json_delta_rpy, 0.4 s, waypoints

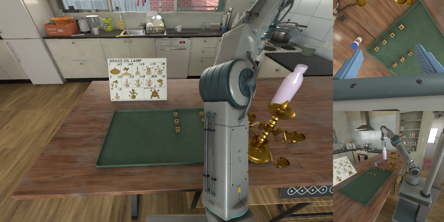R 551 -174 1296, 0 1 -100, -81 59 0, 90. Base. Camera 8 150 1542, 76 0 -65, -1 -100 0

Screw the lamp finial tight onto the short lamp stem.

{"done": true}
